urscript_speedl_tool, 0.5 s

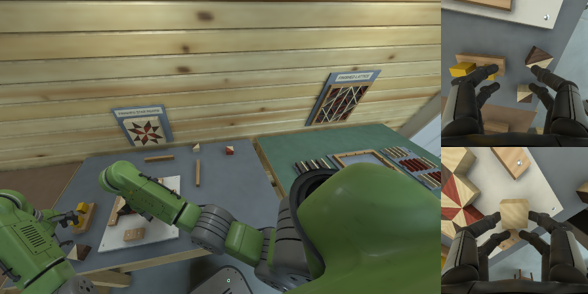R -291 614 244, 1 100 -1, 87 -1 -50, 40, tips 18 -27 147, 18 28 147, -18 15 143, -18 -15 143. L -577 620 168, -5 100 5, 31 7 -95, 54, tips 18 35 146, 18 -35 146, -18 -35 146, -18 35 146. Base. Camera 712, 0 70 72, 100 0 0

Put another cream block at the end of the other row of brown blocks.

speedl(in_tool([-0.071, -0.080, 0.001, 0.00, 0.00, -0.69]), a=5) # right
rq_move(204) # right
set_thumb([0.000, 0.000, 0.000]) # right
set_index([0.000, 0.000, 0.000]) # right
set_middle([0.000, 0.000, 0.000]) # right
set_ring([0.000, 0.000, 0.000]) # right
speedl(in_tool([-0.138, 0.058, 0.035, -0.12, 0.07, -0.07]), a=5) # left
rq_move(145) # left
set_thumb([0.000, 0.000, 0.000]) # left
set_index([0.000, 0.000, 0.000]) # left
set_middle([0.000, 0.000, 0.000]) # left
set_ring([0.000, 0.000, 0.000]) # left
set_base([0.000, 0.000, 0.000])
